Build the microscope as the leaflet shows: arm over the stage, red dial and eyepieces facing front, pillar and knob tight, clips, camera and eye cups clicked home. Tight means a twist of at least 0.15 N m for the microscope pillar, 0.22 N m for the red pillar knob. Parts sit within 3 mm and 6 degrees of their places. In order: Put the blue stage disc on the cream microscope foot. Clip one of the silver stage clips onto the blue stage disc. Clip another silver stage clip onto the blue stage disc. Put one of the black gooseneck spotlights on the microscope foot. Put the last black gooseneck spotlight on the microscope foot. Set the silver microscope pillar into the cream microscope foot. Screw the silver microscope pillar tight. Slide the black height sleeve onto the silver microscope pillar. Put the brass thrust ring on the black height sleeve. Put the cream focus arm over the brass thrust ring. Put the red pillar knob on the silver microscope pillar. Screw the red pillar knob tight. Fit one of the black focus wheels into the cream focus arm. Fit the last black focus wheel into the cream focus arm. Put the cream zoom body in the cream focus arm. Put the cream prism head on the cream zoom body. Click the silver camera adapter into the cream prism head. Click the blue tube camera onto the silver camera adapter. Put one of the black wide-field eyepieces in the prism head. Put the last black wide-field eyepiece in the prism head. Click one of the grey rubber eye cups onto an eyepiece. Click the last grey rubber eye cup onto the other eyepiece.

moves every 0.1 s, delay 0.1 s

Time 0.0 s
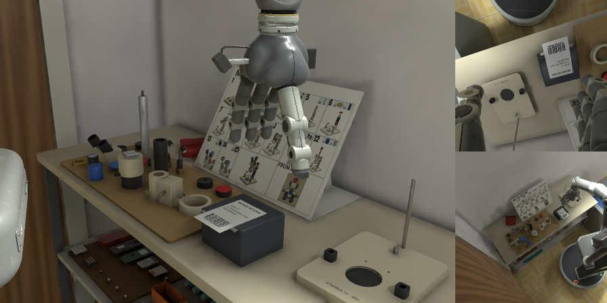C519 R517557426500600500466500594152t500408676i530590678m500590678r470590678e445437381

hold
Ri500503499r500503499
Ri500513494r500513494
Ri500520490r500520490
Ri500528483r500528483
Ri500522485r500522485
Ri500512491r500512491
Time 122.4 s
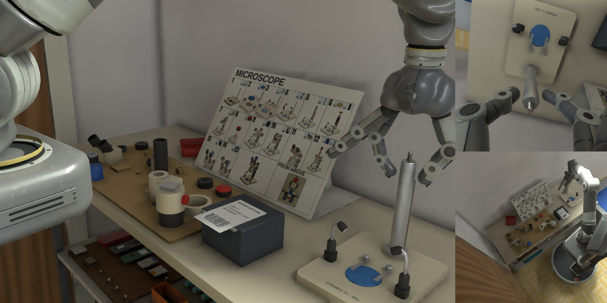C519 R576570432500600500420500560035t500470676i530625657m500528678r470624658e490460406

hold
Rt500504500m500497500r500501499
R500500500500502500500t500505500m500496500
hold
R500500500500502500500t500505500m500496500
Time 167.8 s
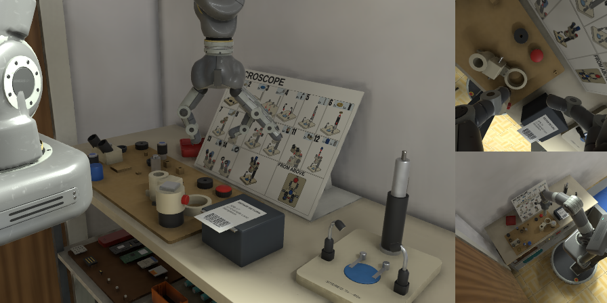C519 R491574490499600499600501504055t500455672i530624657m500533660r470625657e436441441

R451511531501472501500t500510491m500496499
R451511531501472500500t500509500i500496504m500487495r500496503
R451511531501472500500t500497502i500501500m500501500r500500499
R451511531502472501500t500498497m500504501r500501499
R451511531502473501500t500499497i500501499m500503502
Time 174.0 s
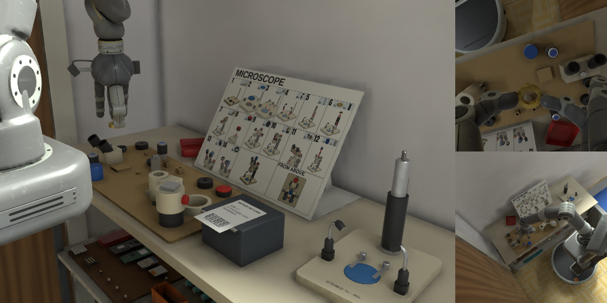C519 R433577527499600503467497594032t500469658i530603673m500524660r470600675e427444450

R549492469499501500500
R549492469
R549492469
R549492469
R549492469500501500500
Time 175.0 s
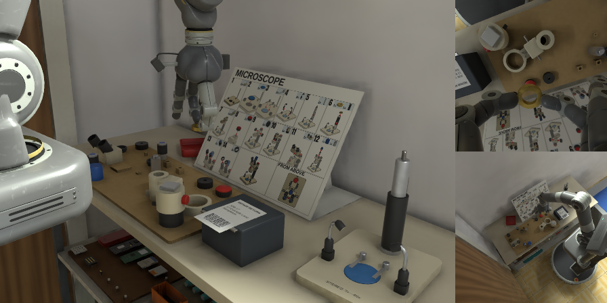C519 R487569492499600503469497595032t500469658i530603673m500524660r470600675e441437429

R548492469
R548492469e513503497
R549492469499501499500
R549492470
R549492469500501500500
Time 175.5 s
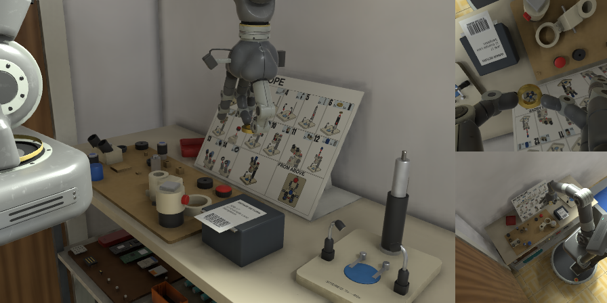C519 R514564475499600503470497595032t500469658i530603673m500524660r470600675e449438425

R548493469500501500500
R549492469
R549492470
R548492470500501499500
R548492469
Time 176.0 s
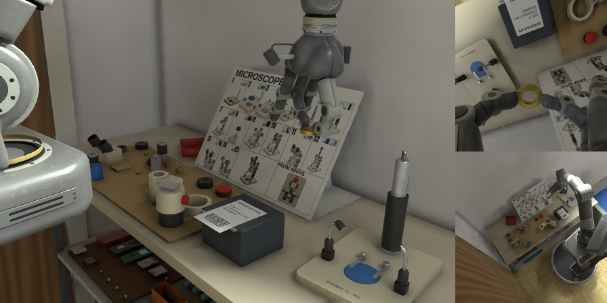C519 R541560458499600503471497596032t500469658i530603673m500524660r470600675e462443423

R548492469
R548493470500501500500
R543496473
R536499477
R525506483
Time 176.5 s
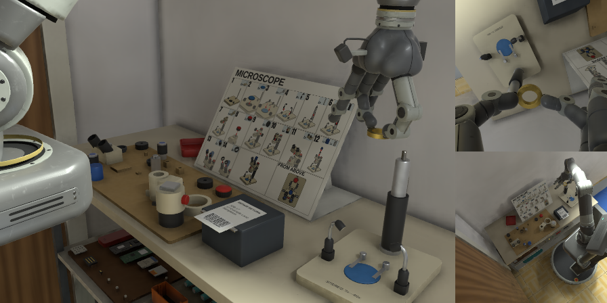C519 R567556441498600503472497596032t500469658i530603673m500524660r470600675e478452420

R515511490
R507509496
hold
hold
hold
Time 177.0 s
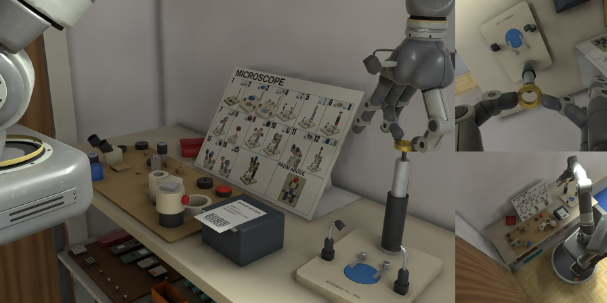C519 R575559436499600503472497596032t500469658i530603673m500524660r470600675e484457419

hold
R499501500499501499500
R498503499
R498504499
R499505499
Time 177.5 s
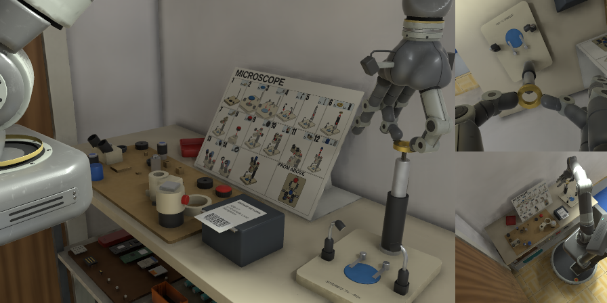C519 R575560436500600502473498596032t500469658i530603673m500524660r470600675e483457419

R499505500499499500500
R499504500
R500504500500500500500
R500505500
R500505500
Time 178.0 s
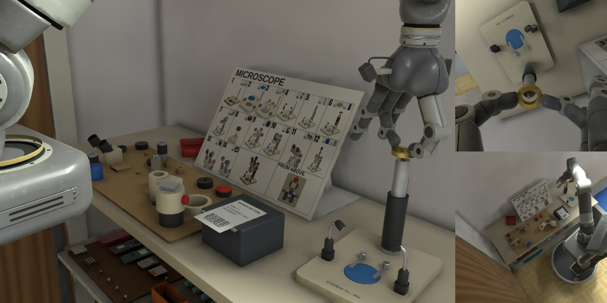C519 R574563436500600501473499596032t500469658i530603673m500524660r470600675e484457420

R500505500
R500505500
R500505500
R500504500
R500505500
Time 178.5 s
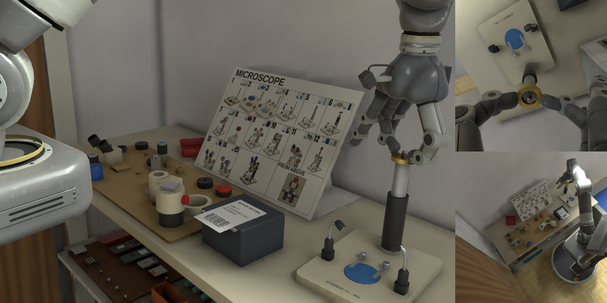C519 R574565435500600501473499596032t500469658i530603673m500524660r470600675e485458420

hold
hold
hold
R500510501
R500522501
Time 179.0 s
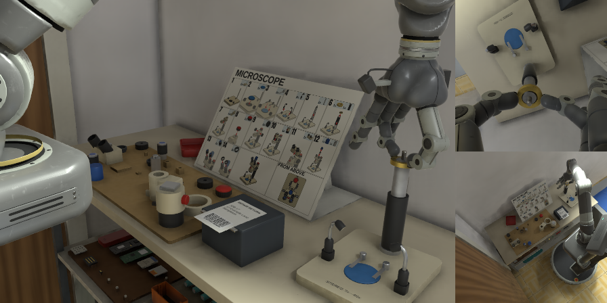C519 R574567435500600501473499596032t500469658i530603673m500524660r470600675e485458420

R500527500e507509505
R500525500e507509505
R499519500
R499514500
R500508501
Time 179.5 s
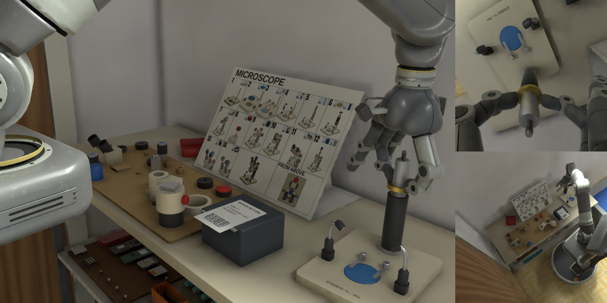C519 R574579435500600501473499596032t500469658i530603673m500524660r470600675e489463422

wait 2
Rt500506498i500503498m500493497r500499500
Rt500502499i500501499m500498499r500499500
Rt500499500i500501500m500501500r500501500
Rt500498500m500502500r500501500
Rt500496500m500504500
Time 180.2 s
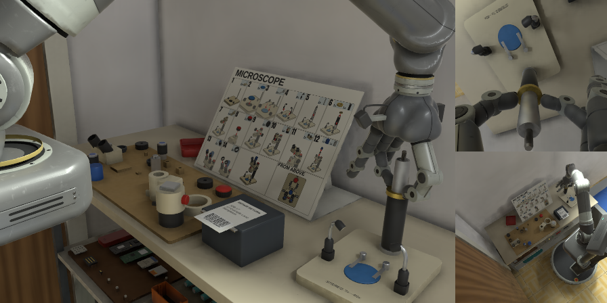C519 R574581435500600501473499596032t500469658i530601675m500524660r470599675e489464422

Rt500495500m500505500
Rt500497500i500511493m500506500r500512493
Rt500499500i500513491r500514491
R500497499t500501500i500515489r500512492
R500486499i500510492r500513490
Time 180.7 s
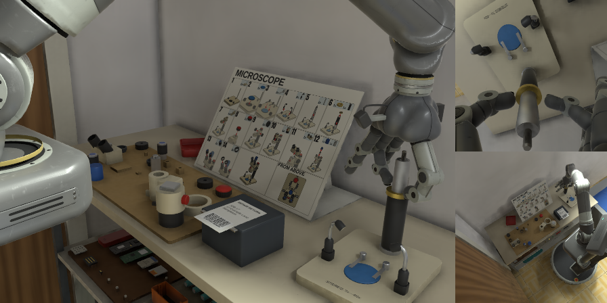C519 R574581436500600501473499596043t500465658i530612668m500531660r470610669e489464422

R500473500i500509493r500514489
R500460500
R499453500i500504496r500505496
R500454500i500503497r500503497
R500464500
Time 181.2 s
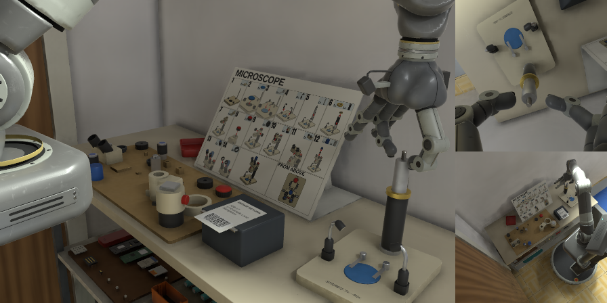C519 R574565435500600502473499596043t500466658i530622659m500532660r470623658e484457420

R500489501500500501500
R500510501r500504497
R500513500
Rr500502498
hold
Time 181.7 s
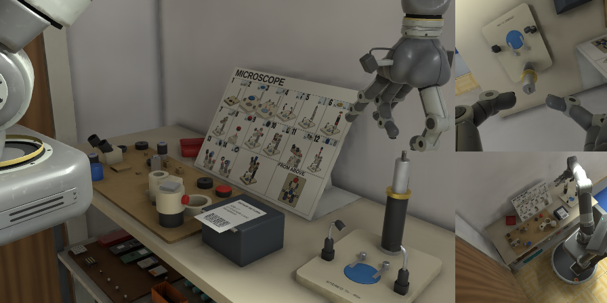C519 R574559436499600502473498596043t500466658i530624657m500532660r470624658e483456419

R500500500
hold
hold
Rt500498502i500499501m500502502r500498501
Rt500487512i500491508m500515512r500491508
Rt500468520i500479515m500536519r500479515
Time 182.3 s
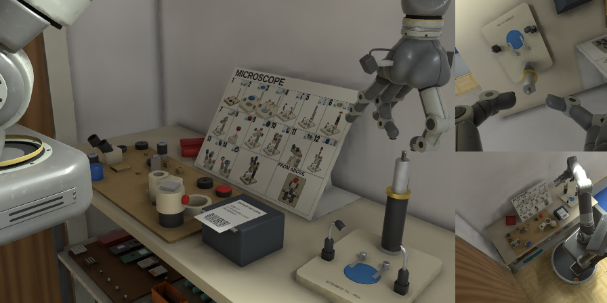C519 R574559436500600502473498596044t500465658i530624657m500532661r470624657e483456419

Rt500451516i500473517m500544515r500471518
Rt500456507i500478513m500537507r500474514
Rt500472499i500485507m500520500
Rt500487497m500512499
Ri500495502m500506499
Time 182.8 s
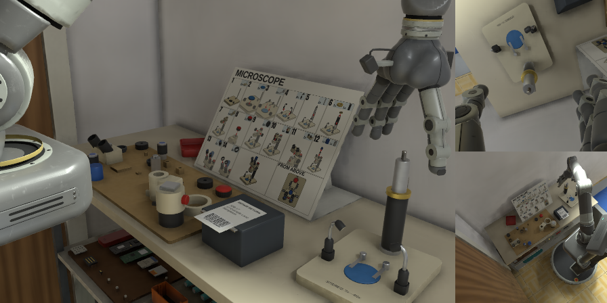C519 R574559436500600502473498596149t500412678i530595676m500584680r470592677e483456419

Rm500504499
R496496502500501500500t500507499i500491500m500491499r500491500
R489488506500503500500t500512500i500488500m500489500r500488500
R477490512500505500500t500511500i500489500m500489500r500489500
R463502519500508500500t500509499i500489499m500489499r500489499
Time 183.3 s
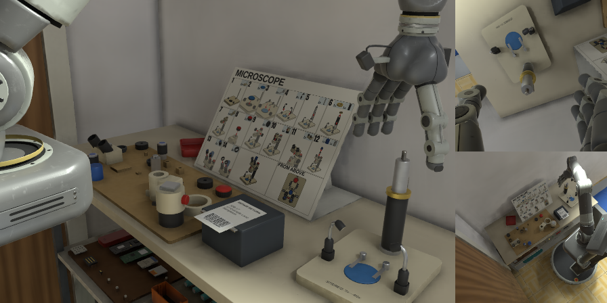C519 R572557437500600502475498597143t500415676i530583679m500581679r470582679e480454420

R455511523500510500500t500507500i500489500m500489500r500489500
R451512525500510500500t500507500i500489500m500489500r500489500
R451512525500511500500t500506500i500488500m500488500r500488500
R451513525500511501500t500507500i500488500m500489500r500488500
R452513525500510501500t500508500i500488500m500489500r500488500
